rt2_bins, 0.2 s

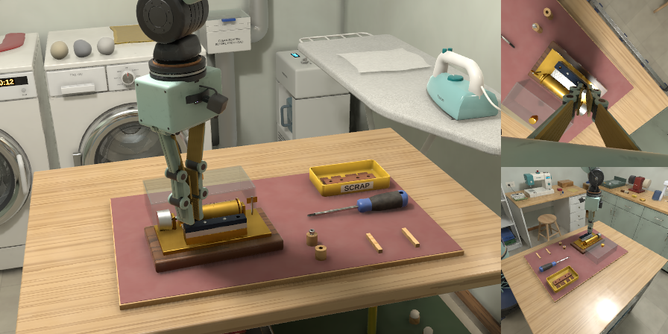R 668 -468 106, 0 0 -100, 78 62 0, 9. Camera 755 580 652, -17 -90 -41, -98 20 -3

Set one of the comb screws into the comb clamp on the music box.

0 128 129 128 128 127 66 255
